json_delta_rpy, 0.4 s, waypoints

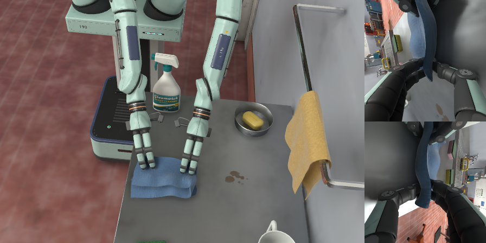R 828 199 923, 76 28 -58, 61 1 80, 9, tips 0 -20 176, 15 7 180, -15 14 176. L 835 338 922, 77 -15 -62, -63 3 -78, 8, tips 0 27 176, 15 -2 178, -15 -5 176. Camera 1562 323 2033, -64 -2 -77, -8 100 5

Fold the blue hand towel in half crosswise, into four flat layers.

{"right": {"position": {"x": -0.5, "y": 0.1, "z": 0.3}, "rotation": {"roll": 0.1, "pitch": 0.1, "yaw": -0.3}, "grip": 0.23, "thumb": {"thumb_x": 0.0, "thumb_y": -11.8, "thumb_z": 0.0}, "index": {"index_x": 0.0, "index_y": 22.2, "index_z": -1.6}, "middle": {"middle_x": 0.0, "middle_y": 16.7, "middle_z": 1.7}}, "left": {"position": {"x": 0.1, "y": 0.3, "z": -0.2}, "rotation": {"roll": 0.0, "pitch": -0.5, "yaw": 0.0}, "grip": 0.23, "thumb": {"thumb_x": 0.0, "thumb_y": 6.1, "thumb_z": 0.1}, "index": {"index_x": 0.0, "index_y": -24.6, "index_z": 0.6}, "middle": {"middle_x": 0.0, "middle_y": -25.1, "middle_z": 1.9}}}
